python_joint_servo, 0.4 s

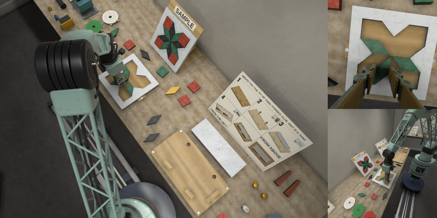R joints 32 37 108 0 35 59, 653 -392 53, 0 0 -100, -100 2 0, 37. Torso joints 55. Base. Camera 23 -239 1272, 27 -19 -94, -61 -79 -1
arm.servo_j([0.562, 0.654, 1.877, 0.001, 0.613, 1.025])
arm.gripper.move(0.037)
torso.move(0.055)
base.move(0.000, 0.000, 0.000)

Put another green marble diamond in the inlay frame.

arm.servo_j([0.560, 0.660, 1.881, 0.001, 0.602, 1.027])
arm.gripper.move(0.028)
